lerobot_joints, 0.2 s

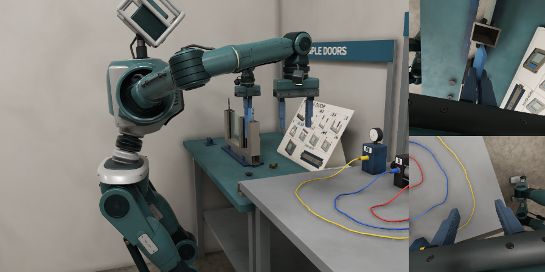R joints 125 64 -114 89 -75 98 -67, 459 -400 332, 0 0 -100, -100 0 0, 59. L joints 109 63 -108 97 -82 88 -47, 462 353 241, 0 1 -100, 98 18 0, 4. Torso joints 398. Base. Camera 152 -1419 546, 6 97 -22, 100 -7 -4
{"right_j1.pos": 124.9, "right_j2.pos": 63.9, "right_j3.pos": -114.1, "right_j4.pos": 89.3, "right_j5.pos": -75.4, "right_j6.pos": 98.1, "right_j7.pos": -66.5, "right_grip.pos": 53, "left_j1.pos": 108.8, "left_j2.pos": 63.3, "left_j3.pos": -108.0, "left_j4.pos": 97.5, "left_j5.pos": -82.0, "left_j6.pos": 88.1, "left_j7.pos": -46.8, "left_grip.pos": 4, "t1.pos": 398.2, "forward.pos": 0.0, "left.pos": 0.0, "turn_left.pos": 0.0}

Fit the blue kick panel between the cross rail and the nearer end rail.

{"right_j1.pos": 124.9, "right_j2.pos": 64.0, "right_j3.pos": -114.1, "right_j4.pos": 89.3, "right_j5.pos": -75.4, "right_j6.pos": 98.1, "right_j7.pos": -66.5, "right_grip.pos": 54, "left_j1.pos": 106.0, "left_j2.pos": 63.4, "left_j3.pos": -109.5, "left_j4.pos": 98.0, "left_j5.pos": -83.9, "left_j6.pos": 84.2, "left_j7.pos": -46.6, "left_grip.pos": 0, "t1.pos": 398.0, "forward.pos": 0.0, "left.pos": 0.0, "turn_left.pos": 0.0}
